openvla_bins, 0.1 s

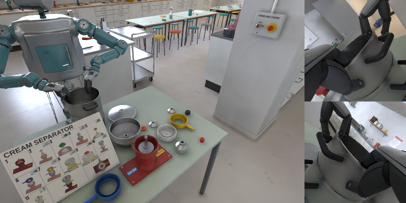R -517 -12 1079, 40 76 51, 91 -27 -30, 3, tips 15 38 124, 21 55 125, 5 56 125. L -414 -65 1154, -5 98 20, 3 -20 98, 2, tips 15 -38 124, 22 -55 125, 3 -56 125. Base. Camera 824, 0 -82 -57

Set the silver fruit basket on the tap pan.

128 124 125 128 128 128 37 128 123 128 128 132 128 128 132 128 128 124 125 128 128 128 36 128 133 128 128 123 128 128 124 128 128 128 128
